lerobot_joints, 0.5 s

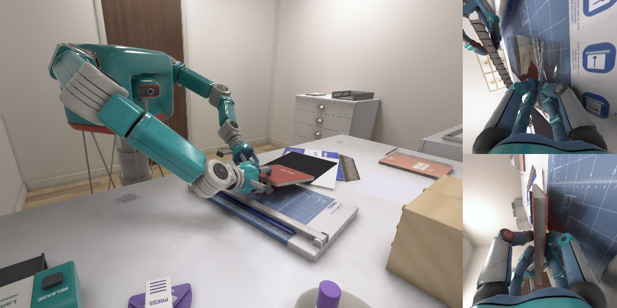R joints 68 56 -103 67 -144 -40 92, 608 -244 80, 48 82 -30, -72 18 -68, 15, tips 0 -18 121, 10 0 121, 0 10 120, -20 0 122. L joints 69 13 -86 68 -164 26 -67, 563 -121 33, 58 -62 -53, -78 -21 -60, 0, tips 0 5 123, 8 0 124, 0 -9 126, -5 0 123. Torso joints 403. Camera 656 -879 376, -21 92 -34, 97 23 1
{"right_j1.pos": 68.3, "right_j2.pos": 55.9, "right_j3.pos": -102.9, "right_j4.pos": 66.6, "right_j5.pos": -144.4, "right_j6.pos": -40.2, "right_j7.pos": 91.5, "right_grip.pos": 12, "right_thumb_x.pos": 0.0, "right_thumb_y.pos": -18.1, "right_thumb_z.pos": 121.0, "right_index_x.pos": 10.2, "right_index_y.pos": 0.0, "right_index_z.pos": 120.6, "right_middle_x.pos": 0.0, "right_middle_y.pos": 10.0, "right_middle_z.pos": 120.3, "right_ring_x.pos": -20.3, "right_ring_y.pos": 0.0, "right_ring_z.pos": 122.5, "left_j1.pos": 69.4, "left_j2.pos": 12.5, "left_j3.pos": -86.2, "left_j4.pos": 68.2, "left_j5.pos": -164.2, "left_j6.pos": 25.8, "left_j7.pos": -67.3, "left_grip.pos": 0, "left_thumb_x.pos": 0.0, "left_thumb_y.pos": 5.2, "left_thumb_z.pos": 123.2, "left_index_x.pos": 7.9, "left_index_y.pos": 0.0, "left_index_z.pos": 123.8, "left_middle_x.pos": 0.0, "left_middle_y.pos": -8.6, "left_middle_z.pos": 125.6, "left_ring_x.pos": -4.7, "left_ring_y.pos": 0.0, "left_ring_z.pos": 123.2, "t1.pos": 403.4}

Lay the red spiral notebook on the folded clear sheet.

{"right_j1.pos": 68.8, "right_j2.pos": 53.9, "right_j3.pos": -106.8, "right_j4.pos": 64.9, "right_j5.pos": -141.4, "right_j6.pos": -40.6, "right_j7.pos": 89.6, "right_grip.pos": 0, "right_thumb_x.pos": -2.0, "right_thumb_y.pos": 15.8, "right_thumb_z.pos": 93.0, "right_index_x.pos": -23.8, "right_index_y.pos": -4.0, "right_index_z.pos": 90.6, "right_middle_x.pos": -5.0, "right_middle_y.pos": -27.0, "right_middle_z.pos": 84.3, "right_ring_x.pos": 23.6, "right_ring_y.pos": -1.0, "right_ring_z.pos": 60.5, "left_j1.pos": 69.2, "left_j2.pos": 12.4, "left_j3.pos": -86.1, "left_j4.pos": 67.9, "left_j5.pos": -164.2, "left_j6.pos": 25.7, "left_j7.pos": -67.2, "left_grip.pos": 0, "left_thumb_x.pos": 0.0, "left_thumb_y.pos": -29.0, "left_thumb_z.pos": 90.6, "left_index_x.pos": -36.1, "left_index_y.pos": 0.0, "left_index_z.pos": 71.5, "left_middle_x.pos": 0.0, "left_middle_y.pos": 37.6, "left_middle_z.pos": 66.8, "left_ring_x.pos": 36.6, "left_ring_y.pos": 0.0, "left_ring_z.pos": 70.0, "t1.pos": 403.4}
